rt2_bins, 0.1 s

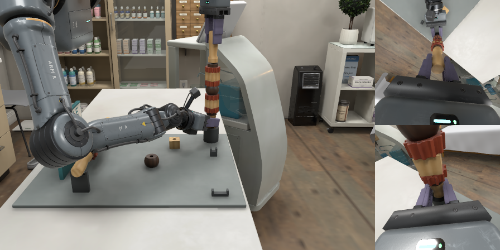R 476 34 80, 67 67 -31, 71 -71 0, 29. L 476 34 348, 0 0 -100, -49 87 0, 29. Camera 384 -1022 476, 1 93 -36, 100 -1 0

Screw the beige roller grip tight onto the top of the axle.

0 128 128 128 128 128 128 255 128 128 128 128 128 132 136
